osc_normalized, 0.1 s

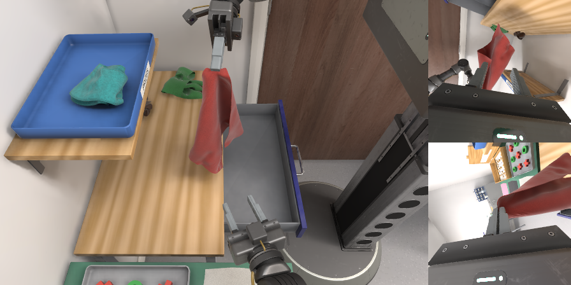R 493 19 1181, 12 91 -41, -6 -40 -91, 2. L 441 231 953, 34 -93 -18, 94 34 0, 50. Base. Camera 477 516 1557, 3 -61 -79, -100 -2 -2

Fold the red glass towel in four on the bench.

[0.000, 0.000, 0.000, 0.000, 0.000, 0.000, 1.00, 0.000, 0.000, 0.000, 0.000, 0.000, 0.000, 0.09, 0.000, 0.000, 0.000]
